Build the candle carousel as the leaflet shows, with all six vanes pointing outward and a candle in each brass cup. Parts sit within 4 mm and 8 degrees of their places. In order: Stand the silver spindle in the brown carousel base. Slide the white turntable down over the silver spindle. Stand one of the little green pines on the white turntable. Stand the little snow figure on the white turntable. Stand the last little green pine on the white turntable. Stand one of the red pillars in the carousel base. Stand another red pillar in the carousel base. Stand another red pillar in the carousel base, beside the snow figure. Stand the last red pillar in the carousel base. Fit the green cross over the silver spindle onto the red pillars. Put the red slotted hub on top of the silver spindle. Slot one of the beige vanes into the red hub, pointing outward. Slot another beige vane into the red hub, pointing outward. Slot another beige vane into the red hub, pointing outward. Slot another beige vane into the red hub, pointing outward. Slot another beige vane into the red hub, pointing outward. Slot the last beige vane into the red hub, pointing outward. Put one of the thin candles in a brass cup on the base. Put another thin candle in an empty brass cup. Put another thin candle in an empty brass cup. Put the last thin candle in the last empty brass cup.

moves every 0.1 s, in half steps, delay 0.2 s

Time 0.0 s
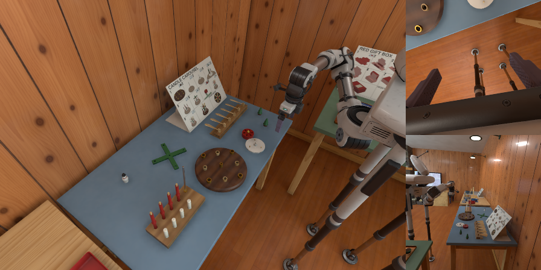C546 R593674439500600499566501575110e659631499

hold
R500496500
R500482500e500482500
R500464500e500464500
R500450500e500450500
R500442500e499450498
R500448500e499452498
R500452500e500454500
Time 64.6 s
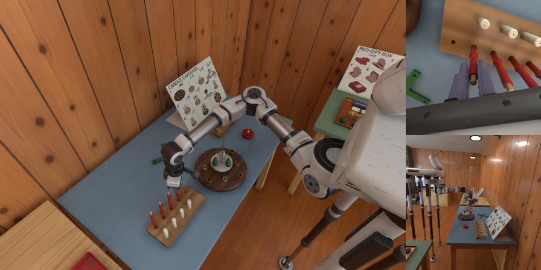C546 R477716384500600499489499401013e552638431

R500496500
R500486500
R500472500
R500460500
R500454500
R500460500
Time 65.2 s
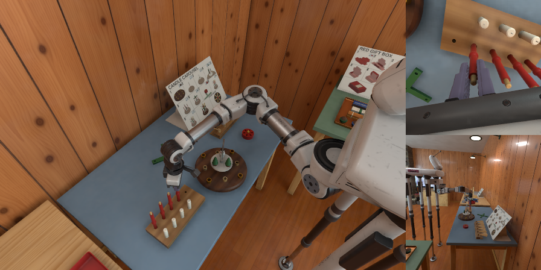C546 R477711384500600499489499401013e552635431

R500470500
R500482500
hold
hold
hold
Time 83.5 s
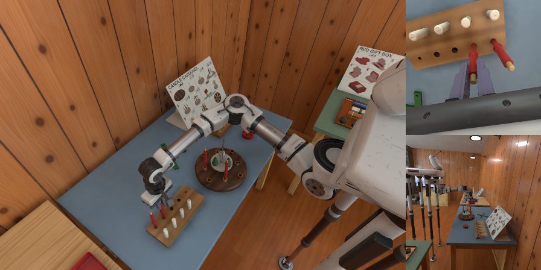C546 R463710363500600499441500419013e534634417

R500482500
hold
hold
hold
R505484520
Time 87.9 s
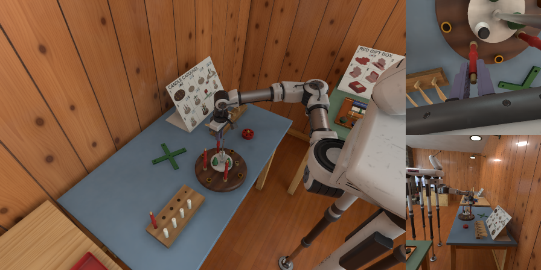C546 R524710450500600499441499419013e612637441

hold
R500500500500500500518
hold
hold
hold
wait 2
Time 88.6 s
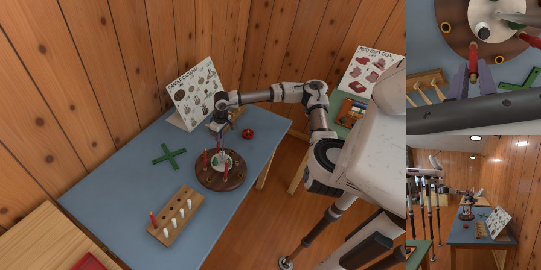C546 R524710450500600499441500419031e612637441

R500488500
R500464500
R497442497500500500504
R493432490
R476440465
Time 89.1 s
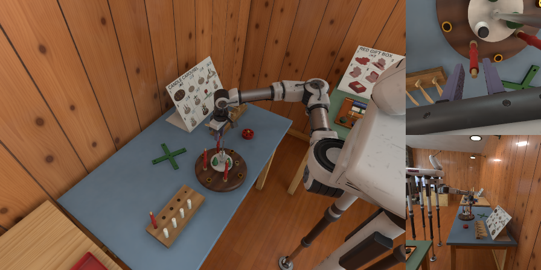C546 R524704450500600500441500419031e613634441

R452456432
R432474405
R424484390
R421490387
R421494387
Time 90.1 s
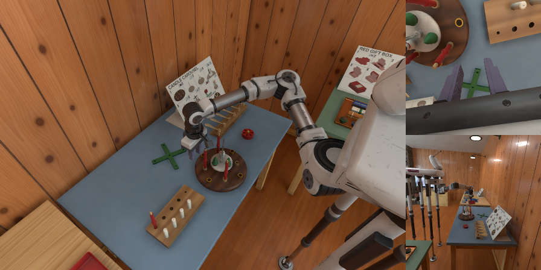C546 R492693404500600499441500419035e575624437

R420504389
R421506387
R421508387
R423508389
R425512392
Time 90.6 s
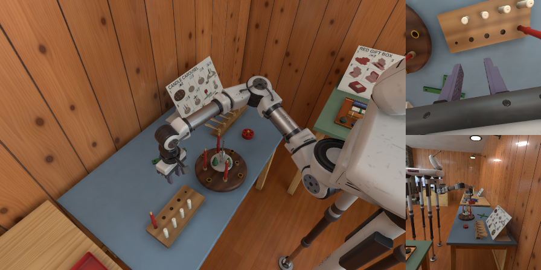C546 R472694376501600499441500419035e547625425

R433518403
R443524419500500503500
R459528445
R478532471
R493528490
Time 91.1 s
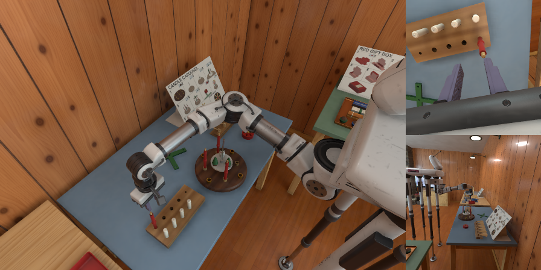C546 R457699354501600499441500419035e528630408

R499516499
hold
R500500500
hold
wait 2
R500518500
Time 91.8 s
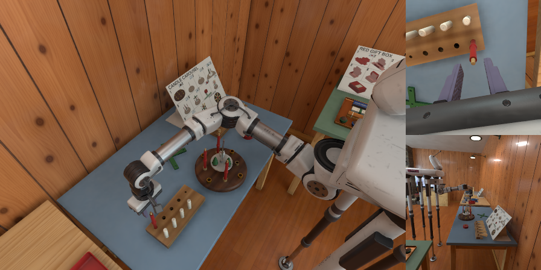C546 R456703353500600499441499419035e526632408

R500538503
R501552501
R500550500
R500542500
R500534500
R500520500
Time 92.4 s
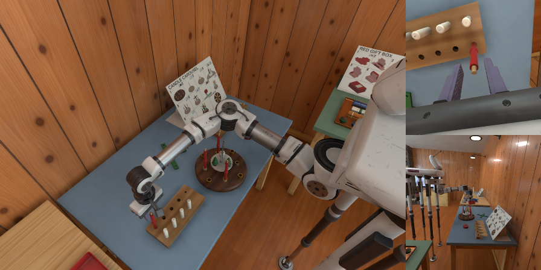C546 R456712353500600499441499419035e525637408

R500508500
hold
R500500500500500500466
hold
hold
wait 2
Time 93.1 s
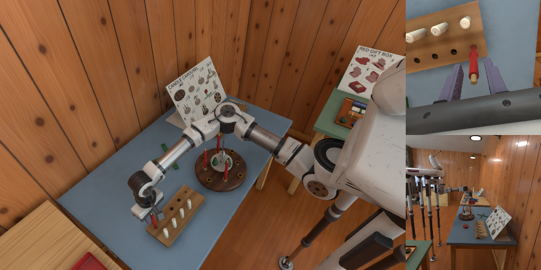C546 R456716353500600499441499419035e525638408

hold
hold
hold
R500498500
R500486500
R500472500
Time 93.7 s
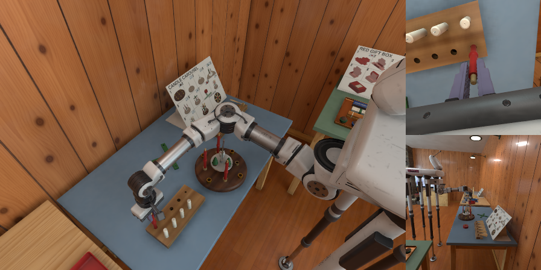C546 R456716353500600499441499419013e525638408

R500460500e507486504
R501454501
R500460500
R500468500
R500482500
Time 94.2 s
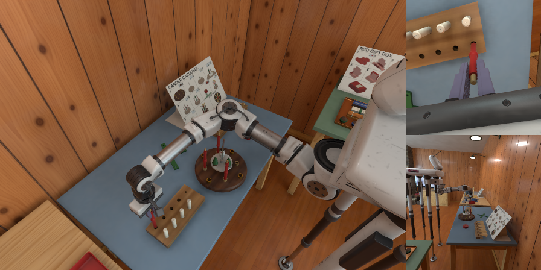C546 R456706353500600499441499419013e526634408

hold
hold
hold
R514484512
R530464524
R551444537
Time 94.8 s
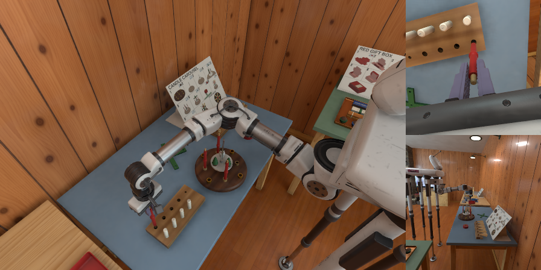C546 R457703354500600499441499419013e527633409

R567434542
R582430546
R593430547
R602436547e587486561
R608442547e594502562
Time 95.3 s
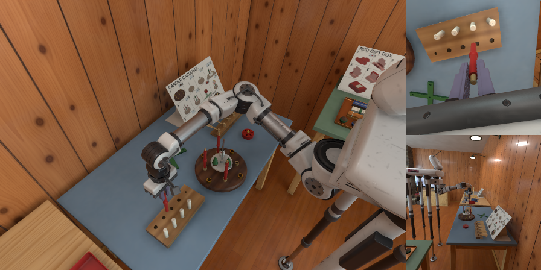C546 R476686365499600499441499419013e544622421

R612452546e602500558
R616460547e612488549
R617470549
R619482553
R617494560
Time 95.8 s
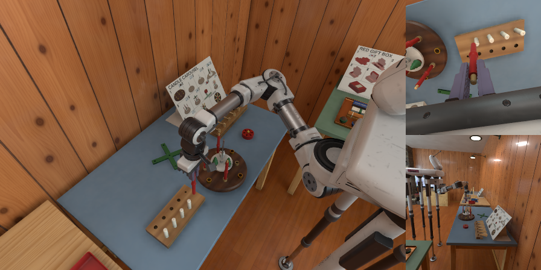C546 R501676376499600500441499419013e570620435

R614504566
R607516572
R600526579e647532504
R589538586
R579544593
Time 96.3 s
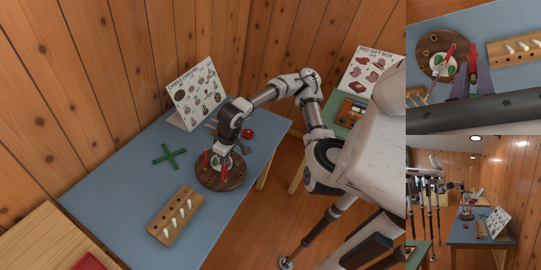C546 R529678392499600500441499419013e606625440

R567552597
R555556602
R541560602
R530560598
R520556585
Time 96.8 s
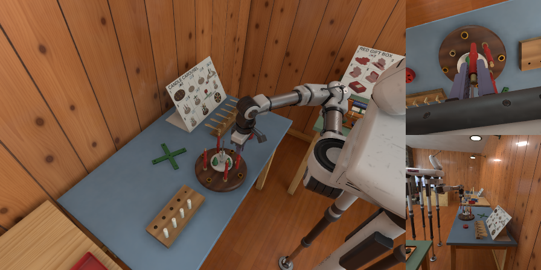C546 R545691417499600499441499419013e633638435

R511548570
R503538550
R500530533
R500518517
hold
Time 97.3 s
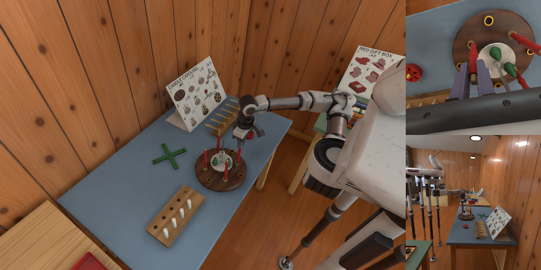C546 R548703433500600500441499419013e638644434

hold
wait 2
R500508500
R500518500
R500520500
R500516500
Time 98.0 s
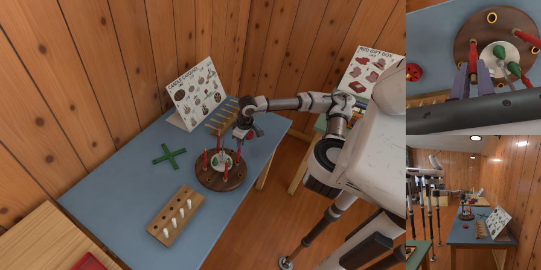C546 R547704433499600500441499419013e638646434

R500510500
R500510500
hold
hold
hold
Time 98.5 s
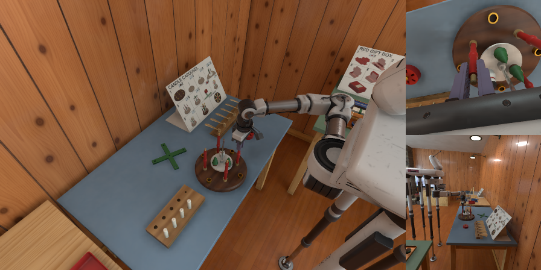C546 R547708433499600500441499419013e638647434

R500508500
R500516500
R500516500
hold
hold
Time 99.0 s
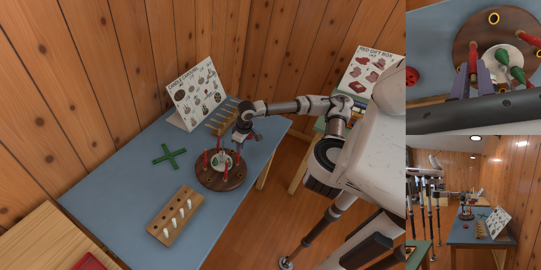C546 R547710433499600500441500419013e638648434

hold
R500500500500500500517
hold
hold
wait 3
R500486500e500504500
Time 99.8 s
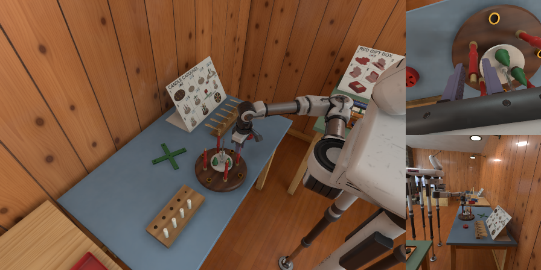C546 R547710433499600500441500419030e638648434

R500462500e504490499
R500440503500502500516
R495428510500506500500
R479434533500518500500
R453456567500536500500
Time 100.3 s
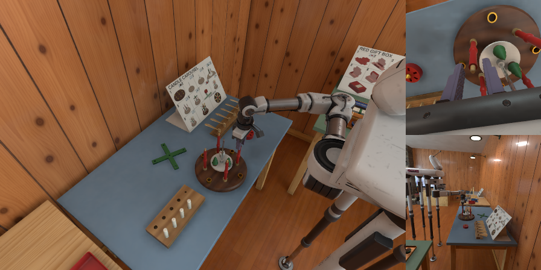C546 R547700434499600500440499420030e638644434

R427480591499552499500
R408498598500564500500
R394512589500574500500
R385524576501582501500
R377532562501588499500
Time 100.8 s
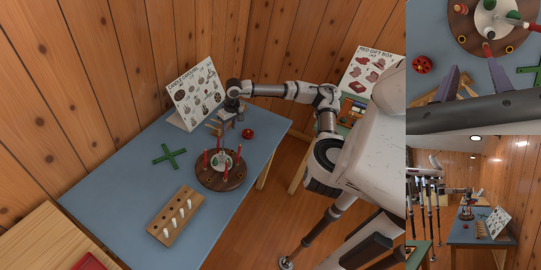C546 R526695455499600498408499461046e619639441

R371540547503590500500
R369546527503592500500
R369552513501592501500
R371556498501590501500
R375564484503586500500
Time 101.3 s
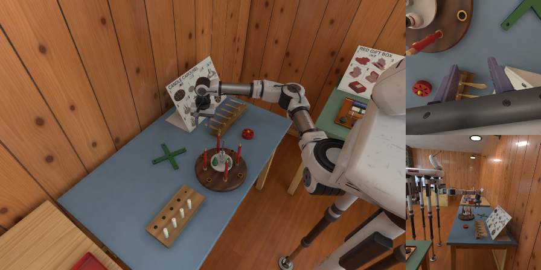C546 R495706464500600498407500537046e585643443

R383574473503580500500
R396582466501572501500
R417586468501558501500
R444586473501544501500
R468576481501530501500
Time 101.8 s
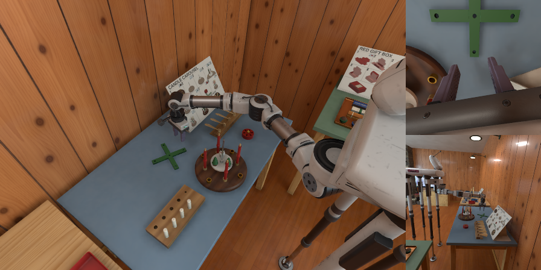C546 R470724457500600498445501583046e558653435

R486560491501516501500
R496538498501506499500
R500520500
R499504499500500500500
R500500500
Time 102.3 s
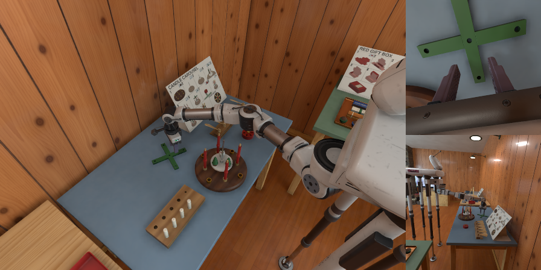C546 R467735455500600499454501589046e552660432

hold
hold
R500516500
R500532500
R500544500
R501544501
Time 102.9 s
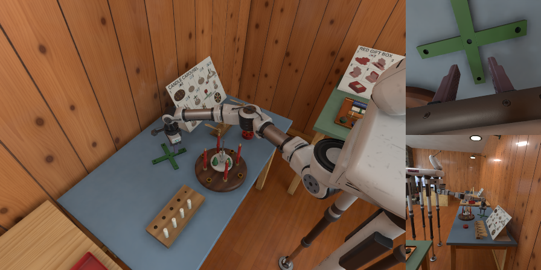C546 R467738455500600499454501589046e552661431

R501538501
R500530500
R500516500
hold
hold
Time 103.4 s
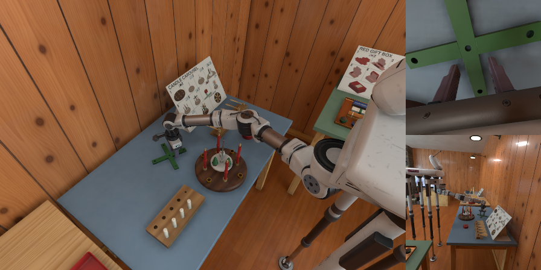C546 R467746456500600499454501589046e550666430

hold
hold
R500500500500500500463
hold
hold
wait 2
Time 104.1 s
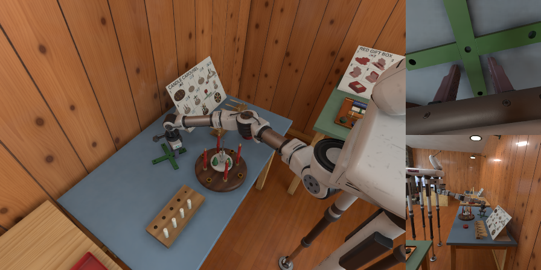C546 R467747456500600499454501589030e550666430

hold
R500488500
R500468500
R500452500
R500450500
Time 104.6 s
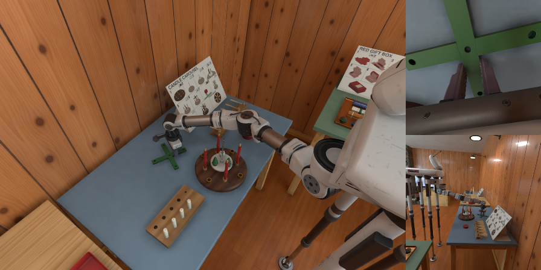C546 R467744456500600499454501589023e551664431

R500464500
R499480501
hold
hold
hold
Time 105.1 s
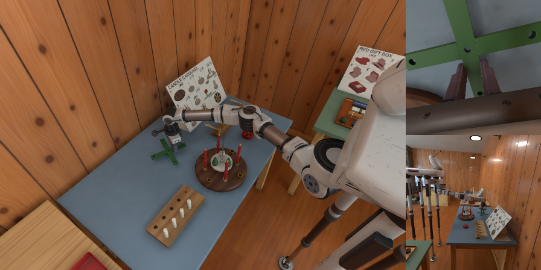C546 R467736456500600499454501589023e552660432

R513482488e525496512
R526462475
R539438457
R548426443500498500500
R557416432500488500500
R564412431497474500500
